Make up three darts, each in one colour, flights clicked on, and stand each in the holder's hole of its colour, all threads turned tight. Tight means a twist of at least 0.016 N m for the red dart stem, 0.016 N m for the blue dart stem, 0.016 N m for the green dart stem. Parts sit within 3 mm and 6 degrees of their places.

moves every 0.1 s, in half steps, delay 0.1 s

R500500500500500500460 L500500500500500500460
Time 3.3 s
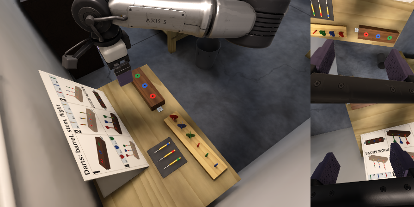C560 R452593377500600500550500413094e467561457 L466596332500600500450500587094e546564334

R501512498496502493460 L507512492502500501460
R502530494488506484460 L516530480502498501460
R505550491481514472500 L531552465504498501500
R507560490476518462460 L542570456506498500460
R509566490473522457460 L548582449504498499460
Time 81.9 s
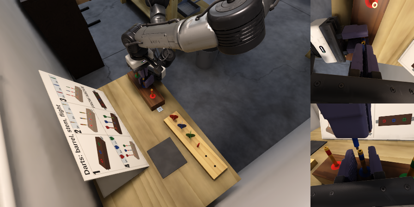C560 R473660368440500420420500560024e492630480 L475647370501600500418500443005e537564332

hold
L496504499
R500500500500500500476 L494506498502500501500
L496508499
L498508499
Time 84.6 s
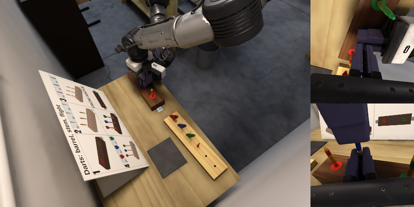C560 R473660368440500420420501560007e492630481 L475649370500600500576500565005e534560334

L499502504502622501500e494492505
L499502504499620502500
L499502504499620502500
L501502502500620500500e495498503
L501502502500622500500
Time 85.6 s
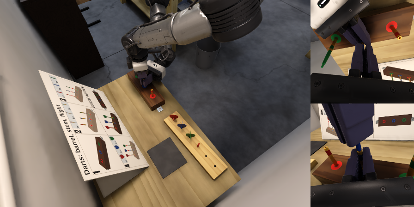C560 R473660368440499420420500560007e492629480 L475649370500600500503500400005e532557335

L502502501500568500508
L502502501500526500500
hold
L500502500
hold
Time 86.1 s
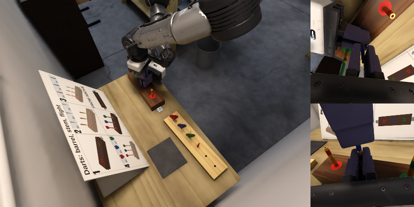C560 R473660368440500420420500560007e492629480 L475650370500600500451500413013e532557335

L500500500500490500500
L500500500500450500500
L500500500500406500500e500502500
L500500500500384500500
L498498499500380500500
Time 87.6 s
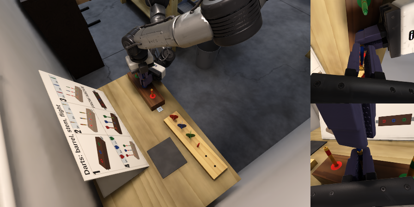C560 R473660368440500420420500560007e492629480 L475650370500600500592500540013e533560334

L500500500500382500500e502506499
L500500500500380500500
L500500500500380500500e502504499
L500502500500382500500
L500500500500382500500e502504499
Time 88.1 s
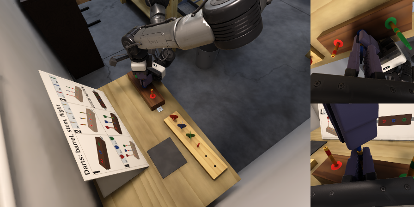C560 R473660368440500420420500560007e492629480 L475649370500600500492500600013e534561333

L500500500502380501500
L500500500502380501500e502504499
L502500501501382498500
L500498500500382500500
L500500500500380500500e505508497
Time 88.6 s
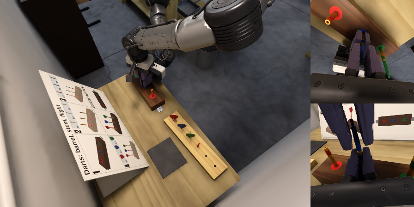C560 R473660368440500420420500560007e492629480 L475649370500600500407500537013e535563333

L500502500500380500500
L498500499500390500487e502504499
L501500498500430500500
hold
hold
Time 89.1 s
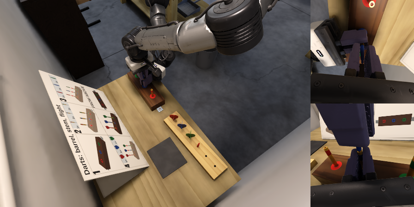C560 R473660368440500420420500560007e492630480 L475649370500600500417500444013e536565333

hold
L500500500
hold
hold
L500500500500550500500
L500500500500600500500
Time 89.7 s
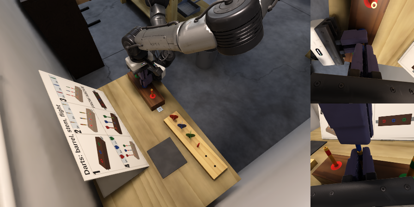C560 R473660368440500420420500560007e492630480 L475650370500600500418500443005e536565332

L500500500500616500500e493492504
L500500500500618500500
L500500500500618500500e493490504
L500500500500618500500
L498500499499620502500e493492504
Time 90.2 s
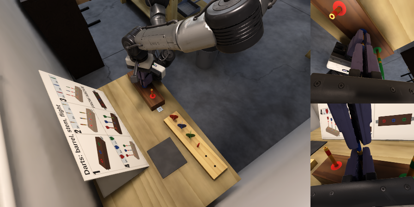C560 R473660368440500420420500560007e492629480 L475650370500600501409500541005e535563333

L498500499499620502500
L498500501499620502500
L498500501499620502500e493492504
L498500501499618502500
L498500501500618500500
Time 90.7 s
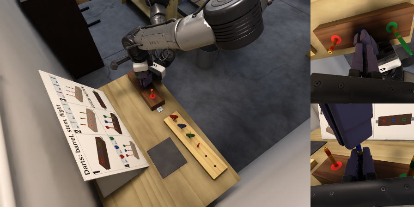C560 R473660368440500420420500560007e492629480 L475650370500600500498500600005e534561333

L498500501500620500500e495496503
L498500501499620502500
L499500502499620502500e495490503
L499500502499618502500
L499500502500618500500
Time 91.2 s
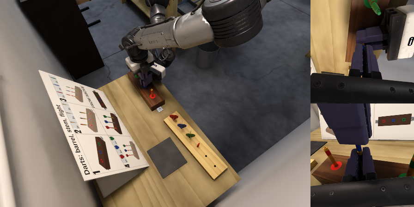C560 R473660368440500420420500560007e492630481 L475650370500600500589500546005e533559334

L499500502500620500500e494492505
L499500502500620500500
L499500502500618500500
L499502502500618500500e498498501
L499500502502620501500
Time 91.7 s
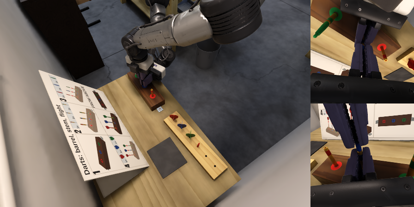C560 R473660368440499420420500560007e492629480 L475650370500600500580500440005e533558334

L499500502502620501500e498496501
L499500502499620502500
L499500502499620502500e498496501
L500500500500610500510
L500500500500568500508
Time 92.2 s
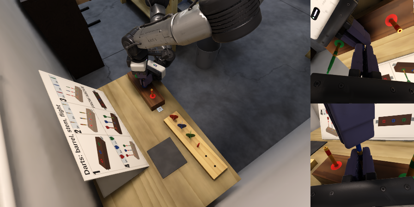C560 R473660368440499420420500560007e492630480 L475650370500600500480500402005e532557335

L500500500500524500500
L500500500500504500500
hold
hold
L500500500500492500500
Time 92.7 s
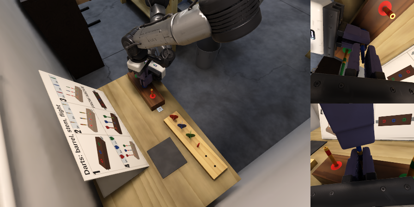C560 R473660368440500420420500560007e492630480 L475650370500600500451500413013e532557335

L500500500500450500500e500496500
L500500500500406500500
L500500500500384500500e500500500
L500502500500380500500
L500500500500382500500
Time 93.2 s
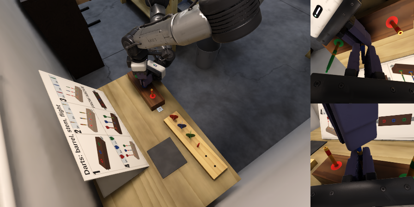C560 R473660368440500420420500560007e492630480 L475650370500600500497500400013e532558335

L500500500500382500500e500502500
L500500500500380500500
L500500500500380500500
L502500501501380498500e502502499
L500500500501382498500
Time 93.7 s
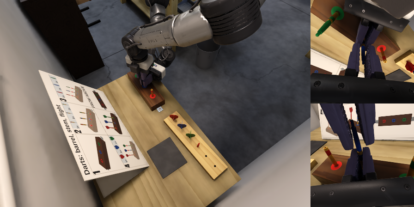C560 R473660368440500420420500560007e492629480 L475650370500600500593500464013e533559334

L498500499500382500500e500502500
L502502501500380500500
L500498500500380500500
L500500500500382500500e502502499
L500500500500382500500
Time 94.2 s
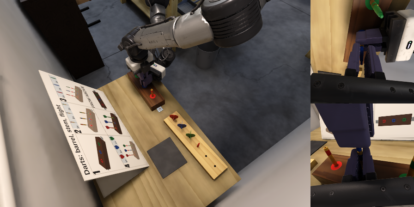C560 R473660368440500420420500560007e492629480 L475650370500600500573500568013e534560334

L500500500500380500500e500504500
L501500498501380498500
L500500500501382498500e502506499
L500500500500382500500
L500500500500382500500e502506499
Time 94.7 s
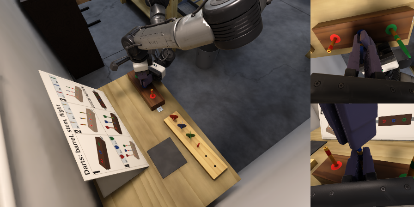C560 R473660368440500420420500560007e492630480 L475650370500600500481500598013e534561333

L500500500500380500500
L500500500500380500500e502504499
L500500500500380500500
L500500500500380500500
L500500500500382500500e505506497
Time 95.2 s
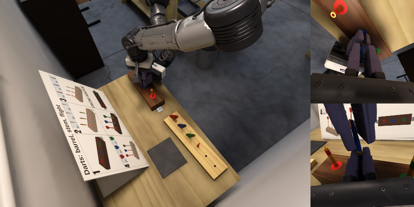C560 R473660368440500420420500560007e492630480 L475650370500600500403500526013e535563333

L500500500500390500487
L500500500500430500500
hold
hold
hold
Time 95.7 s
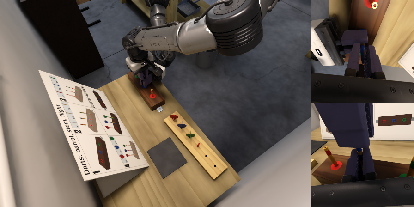C560 R473660368440500420420500560007e492630480 L475650370500600500418500443010e536565332

hold
hold
hold
L500500500500550500500
L500500500500600500500e495490503
L500500500500616500500
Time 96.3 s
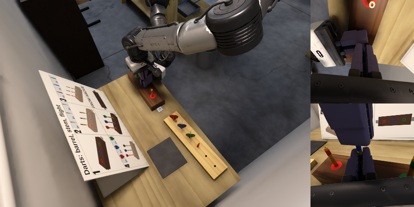C560 R473660368440500420420500560007e492630480 L475650370500600500415500447005e536565333

L500500500500618500500e493490504
L500500500500620500500
L498500499500620500500e495492503
L498500499499618502500
L498500499499618502500e495490503
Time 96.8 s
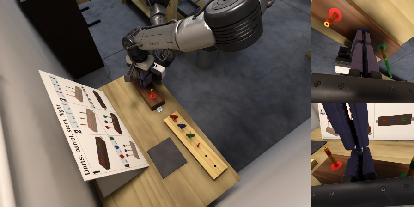C560 R473660368440500420420500560007e492629480 L475650370500600500420500561005e535562333

L498500501499620502500
L498500501499620502500
L498500501499620502500e493492504
L498500501500618500500
L498500501500618500500
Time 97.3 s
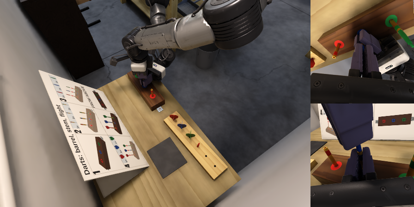C560 R473660368440500420420500560007e492629480 L475650370500600500520500598005e534561334

L498500501501620502500e495494503
L499500502501620502500
L499500502499620502500
L499500502500618500500e498494501
L499500502500618500500
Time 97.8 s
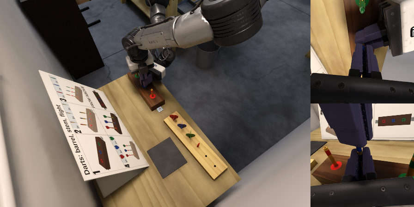C560 R473660368440499420420500560007e492629480 L475650370500600500597500525005e533559334

L499500502499620502500e498494501
L499500502499620502500
L499500502500620500500e494492505
L499500502500620500500
L499500502500620500500
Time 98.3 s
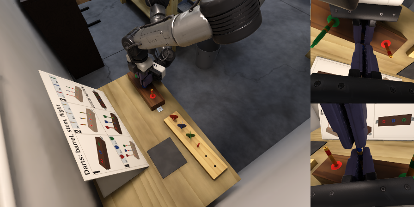C560 R473660368440499420420500560007e492629480 L475650370500600500565500424005e532558335

L499500502500618500500e498496501
L499500502500618500500
L500500500500612500510
L500500500502570501508
L500500500502524501500
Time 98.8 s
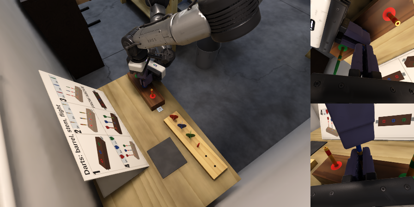C560 R473660368440499420420500560007e492629480 L475650370500600500470500405005e532558335

hold
L500500500500492500500e500492500
L500500500498450499500e500494500
L500498500498406499500
L500500500500384500500e500500500
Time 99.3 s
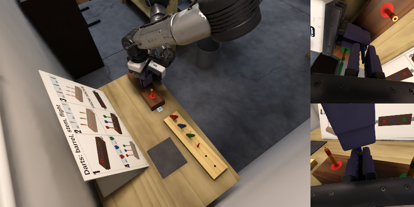C560 R473660368440500420420500560007e492630480 L475650370500600500465500406013e532557335

L500500500500380500500
L500500500500380500500
L501500498500380500500e500502500
L500500500500382500500
L500500500500382500500
